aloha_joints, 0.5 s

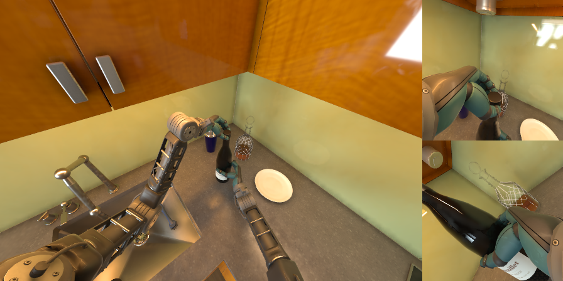R joints 53 -14 -85 28 -138 -25 -75, 617 273 123, -3 100 0, 100 3 1, 79, tips 15 5 124, 21 103 125, 4 94 126, -13 95 122. L joints 30 19 3 116 24 -87 52, 616 270 345, 42 -51 -75, -85 -51 -12, 27, tips 16 -27 124, 24 -69 125, 6 -68 125, -10 -41 63. Torso joints 488. Base. Camera 225 50 741, 57 44 -70, 61 -79 0
[0.521, 0.326, 0.047, 2.029, 0.412, -1.515, 0.904, 0.28, 0.016, -0.027, 0.124, 0.024, -0.069, 0.125, 0.006, -0.068, 0.125, -0.010, -0.041, 0.063, 0.929, -0.247, -1.481, 0.496, -2.401, -0.438, -1.309, 0.82, 0.015, 0.005, 0.124, 0.021, 0.103, 0.125, 0.004, 0.094, 0.126, -0.013, 0.095, 0.122, 0.488, 0.000, 0.000, 0.000]

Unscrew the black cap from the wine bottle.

[0.602, 0.201, -0.266, 2.030, -0.396, -1.799, 1.467, 0.13, 0.017, -0.045, 0.119, 0.023, -0.058, 0.123, 0.006, -0.058, 0.122, -0.010, -0.042, 0.057, 0.932, -0.252, -1.485, 0.490, -2.401, -0.435, -1.301, 0.67, 0.019, 0.051, 0.114, 0.021, 0.088, 0.129, 0.004, 0.080, 0.124, -0.012, 0.089, 0.123, 0.489, 0.000, 0.000, 0.000]
